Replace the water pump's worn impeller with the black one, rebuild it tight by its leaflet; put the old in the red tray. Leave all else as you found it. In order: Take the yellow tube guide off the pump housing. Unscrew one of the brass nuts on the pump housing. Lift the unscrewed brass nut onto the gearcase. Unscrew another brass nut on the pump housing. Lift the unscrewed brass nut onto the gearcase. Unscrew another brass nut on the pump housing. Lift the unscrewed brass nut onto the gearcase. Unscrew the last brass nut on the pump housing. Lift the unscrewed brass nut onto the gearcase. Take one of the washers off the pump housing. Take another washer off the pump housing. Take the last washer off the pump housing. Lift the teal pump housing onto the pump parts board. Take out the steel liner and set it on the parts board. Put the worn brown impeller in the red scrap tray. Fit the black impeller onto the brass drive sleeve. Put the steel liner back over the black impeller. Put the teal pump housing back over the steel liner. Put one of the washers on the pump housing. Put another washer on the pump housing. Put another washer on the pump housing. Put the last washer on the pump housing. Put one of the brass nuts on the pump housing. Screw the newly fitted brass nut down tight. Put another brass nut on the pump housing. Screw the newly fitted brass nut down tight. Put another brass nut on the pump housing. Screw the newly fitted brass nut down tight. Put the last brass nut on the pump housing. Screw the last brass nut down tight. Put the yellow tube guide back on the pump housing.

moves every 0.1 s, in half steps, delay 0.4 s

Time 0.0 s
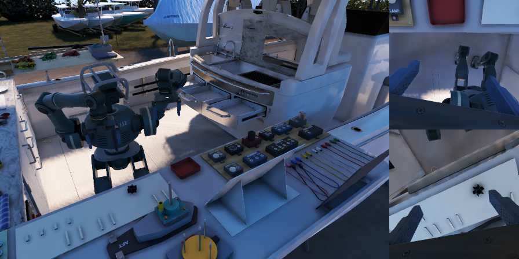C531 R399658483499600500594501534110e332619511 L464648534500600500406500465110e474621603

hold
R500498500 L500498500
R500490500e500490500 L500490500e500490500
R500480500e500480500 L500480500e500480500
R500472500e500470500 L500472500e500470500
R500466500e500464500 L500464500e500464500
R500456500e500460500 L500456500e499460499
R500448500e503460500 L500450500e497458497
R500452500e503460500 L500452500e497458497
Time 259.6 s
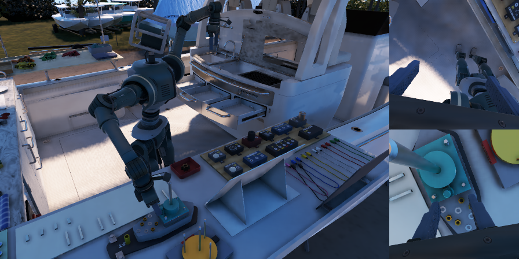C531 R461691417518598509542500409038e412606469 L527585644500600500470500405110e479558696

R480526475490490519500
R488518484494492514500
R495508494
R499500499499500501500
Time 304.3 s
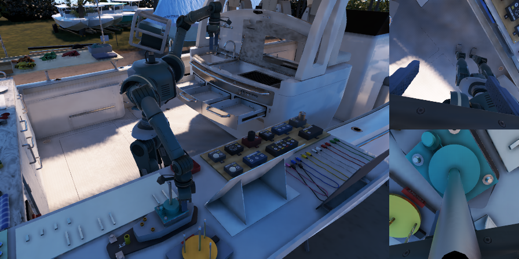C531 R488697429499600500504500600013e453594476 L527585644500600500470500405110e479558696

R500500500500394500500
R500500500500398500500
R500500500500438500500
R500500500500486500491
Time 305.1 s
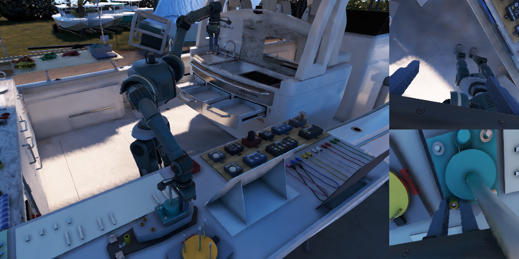C531 R488697429499600500444499583015e449596473 L527585644500600500470500405110e479558696

R500500500500562500500
R500500500500514500510
R500500500500458500506
R500500500500412500500
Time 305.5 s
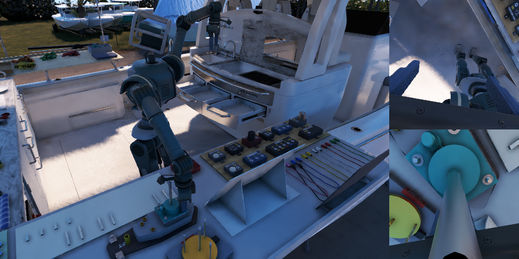C531 R488697429499600500505500600013e454594476 L527585644500600500470500405110e479558696

R500500500500394500500
R500500500500398500500
R500498500500436500500
R500498500500486500491
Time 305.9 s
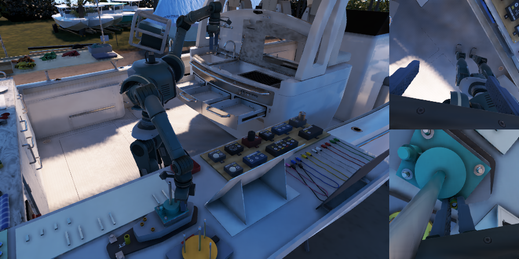C531 R488697429499600500499500600012e452595475 L527585644500600500470500405110e479558696

R500500500500544500500
R499502501500590500500
R499502501500606500500
R500502500500600500494
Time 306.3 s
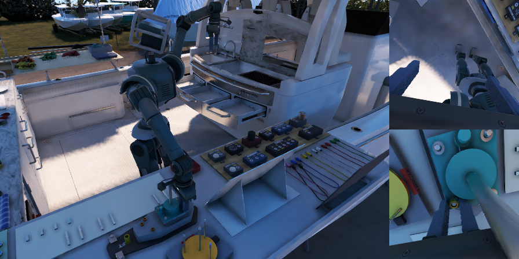C531 R488697429499600500443499582015e449596474 L527585644500600500470500405110e479558696

R500502500501564501500
R500502500501514501510
R500502500500456500504
R500500500501412499500e470508487
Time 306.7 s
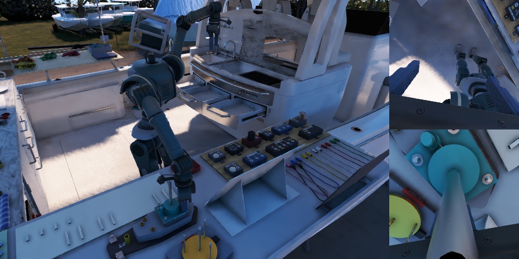C531 R488697429499600500504500600014e454594476 L527585644500600500470500405110e479558696

R500498500501394499500
R499498499499398499500
R500498500499438499500
R500500500500486500491
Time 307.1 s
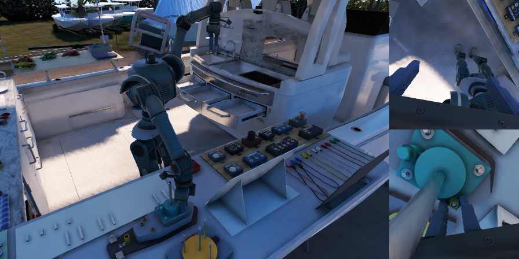C531 R488697429499600500499500600018e452595475 L527585644500600500470500405110e479558696

R500502500500542500500
R500502503501588501500
R501502501501608501500
R501502501501604501500
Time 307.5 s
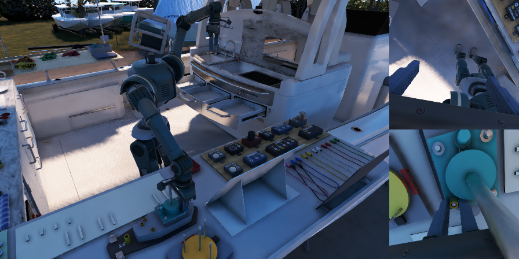C531 R488697429500600500444500583014e448596473 L527585644500600500470500405110e479558696

R500502500500562500496
R500502500500514500510
R500502500500456500506
R500500500500412500500
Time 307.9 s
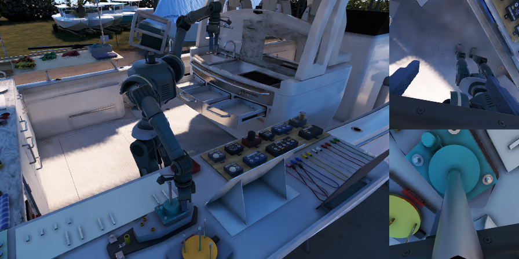C531 R488697429499600500505500600012e454595476 L527585644500600500470500405110e479558696

R500498500500394500500
R499498499499398499500
R500500497499438499500
R500500500500486500491
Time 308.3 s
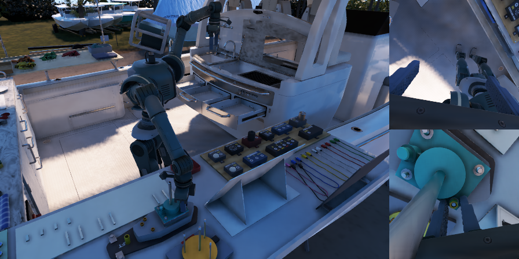C531 R488697429499600500499500600018e452595475 L527585644500600500470500405110e479558696

R501500501501544501500e505498503
R500500503501588501500
R501500501500606500500
R501500501500602500496
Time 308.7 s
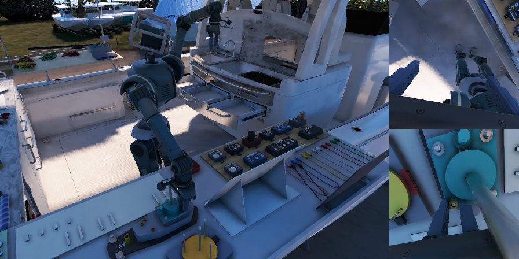C531 R488697429500600500444500583014e449596474 L527585644500600500470500405110e479558696

R500500500500564500504
R500500500500514500510
R500500500500456500506
R500500500500412500500
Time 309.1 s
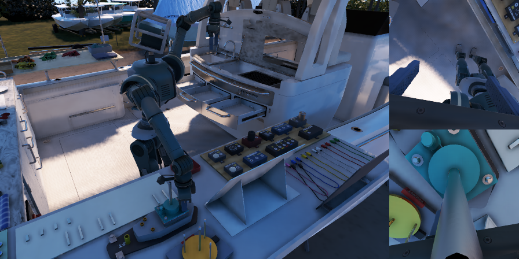C531 R488697429499600500505500600012e453595476 L527585644500600500470500405110e479558696

R499500499500394500500
R500500500500398500500
R500498500500438500500
R500498500500486500491
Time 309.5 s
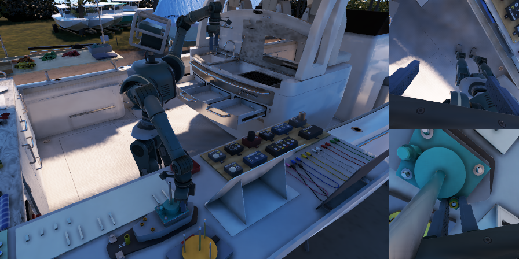C531 R488697429499600500499500600018e452595475 L527585644500600500470500405110e479558696

R500500500500542500500
R500502503500588500500
R501502501500606500500
R501502501501602501495
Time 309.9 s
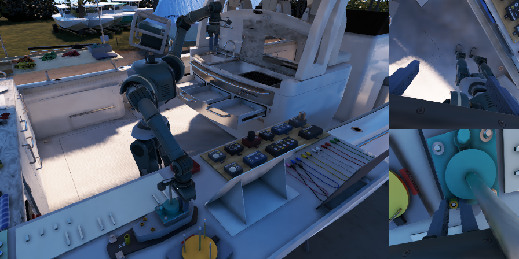C531 R488697429499600500444499583015e448596473 L527585644500600500470500405110e479558696

R500502500501564501500
R500500500500522500500
hold
hold
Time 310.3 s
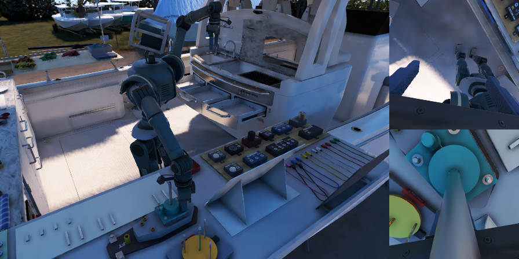C531 R488697429500600500504500600013e454595476 L527585644500600500470500405110e479558696

R500500500500452500510
R500500500500406500506
R500500500500392500500
R499500499499400499500
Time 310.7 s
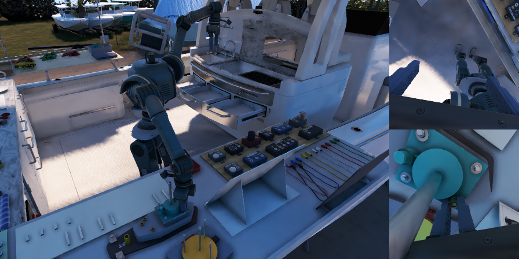C531 R488697429499600500523500597012e455594476 L527585644500600500470500405110e479558696

R500500500499438499500
R500500500500486500491
R500500500501544501500
R499500501501588501500e517496507
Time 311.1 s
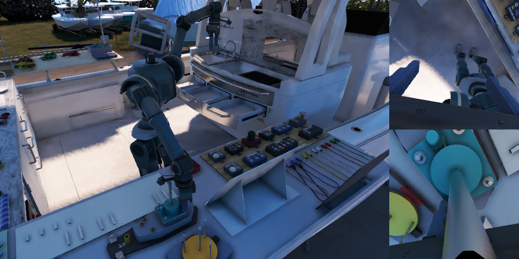C531 R488697429499600500459499591018e449596474 L527585644500600500470500405110e479558696

R500500503500606500500
R501502501500602500495
R500500500500564500500
R500500500500514500510
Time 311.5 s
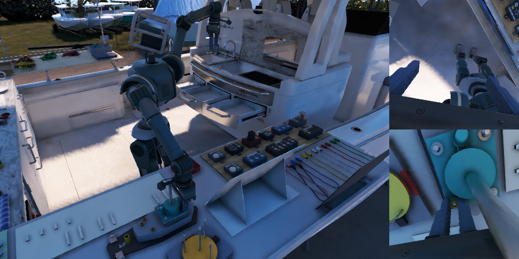C531 R488697429499600500465499594013e450596474 L527585644500600500470500405110e479558696

R500500500500456500505
R500500500500412500500
R500500500500394500500
R500500500500398500500
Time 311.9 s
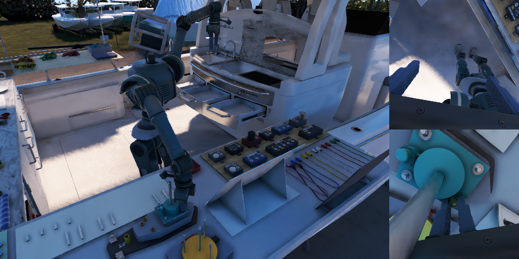C531 R488697429499600500522500597013e454594476 L527585644500600500470500405110e479558696

R500500500500438500500
R500500500500486500491
R500500500500542500500
R500500503500588500500
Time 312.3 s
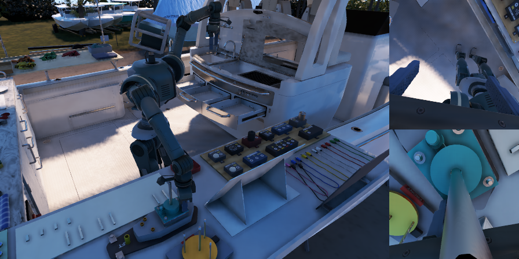C531 R488697429499600500459500591018e449596474 L527585644500600500470500405110e479558696

R500500503500608500500
R500500503501602501494
R500500500501564501500
R500500500500516500510
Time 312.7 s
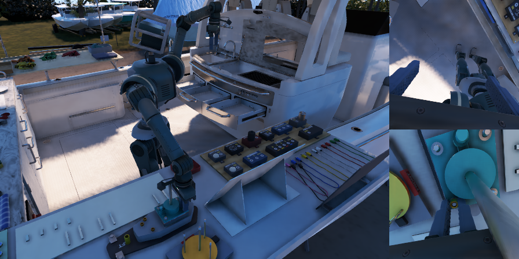C531 R488697429499600500464500593014e450595474 L527585644500600500470500405110e479558696

R500500500501458499504
R500500500501412499500
R500500500500394500500
R500500500500398500500
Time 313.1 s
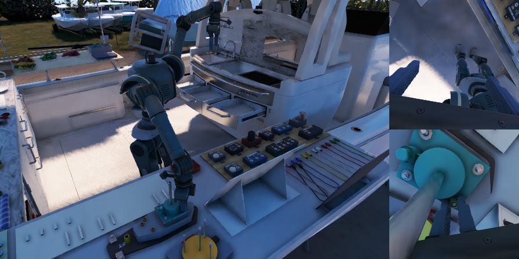C531 R488697429499600500522500598014e454594476 L527585644500600500470500405110e479558696

R500500500500436500500
R500500500499486499491
R500500500500544500500
R500500503500588500500
